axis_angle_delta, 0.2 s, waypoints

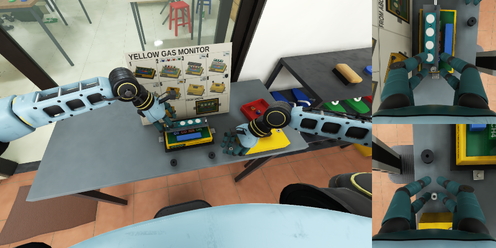R 321 -225 29, 1 45 -89, 100 -2 0, 9, tips 19 -12 131, 19 12 131, -19 14 132, -19 -14 132. L 433 -14 112, 1 -45 -89, -100 -2 0, 22, tips 19 19 131, 19 -19 131, -19 -19 131, -19 20 131. Base. Head -11 56. Camera 123 -15 552, 55 -11 -83, -19 -98 0

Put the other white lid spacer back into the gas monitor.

right position: 1.6 1.2 3.2; rotation: 0.91 -0.27 0.31 0.1; gripper: 0.9; thumb: 0.0 0.0 0.0; index: 0.0 0.0 0.0; middle: 0.0 -0.2 0.0; ring: 0.0 0.2 0.0
left position: -1.0 1.9 1.4; rotation: 0.29 0.06 0.95 14.1; gripper: 2.3; thumb: 0.0 0.0 0.0; index: 0.0 0.0 0.0; middle: 0.0 0.0 0.0; ring: 0.0 0.0 0.0
base: 0.0 0.0 0.0
